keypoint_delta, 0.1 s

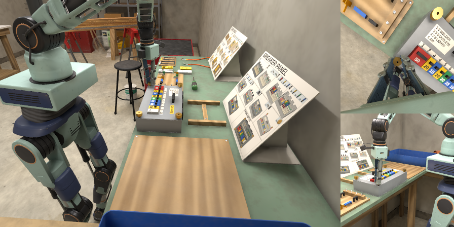R -97 397 961, 4 100 3, 76 -1 -65, 24. Base. Camera 486, 1 53 85, 100 -1 0

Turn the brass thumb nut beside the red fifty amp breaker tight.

R499501503524500497480500491 B500500500
